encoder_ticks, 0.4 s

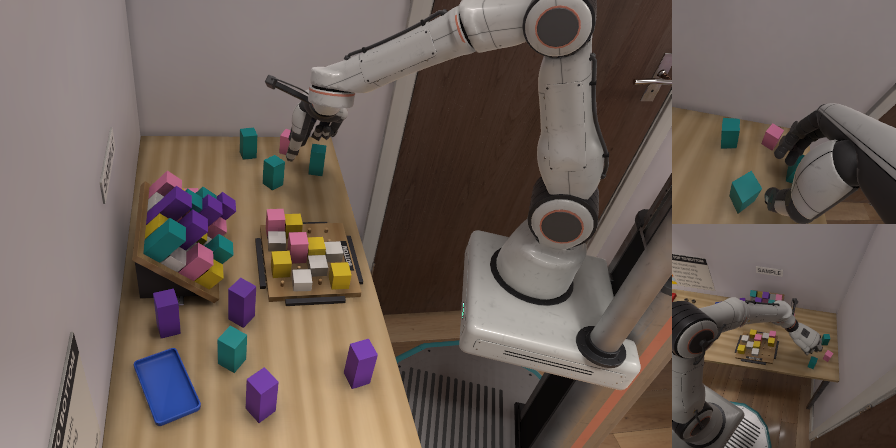R joints 8 15 114 -69 52 110, 620 -205 109, 26 -1 -97, 3 -100 2, 46, tips 21 32 177, 33 100 178, 9 100 178, -14 57 94, -30 56 85. Torso joints 457. Base. Camera 381 932 892, 8 -75 -66, -97 -20 12
2144,2217,3341,1268,2637,3298,46,21,32,177,33,100,178,9,100,178,-14,57,94,-30,56,85,457,0,0,2048

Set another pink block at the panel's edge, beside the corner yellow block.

2232,2314,3231,1252,2622,3315,46,21,33,177,33,100,178,9,99,178,-14,58,93,-30,56,84,457,0,0,2048
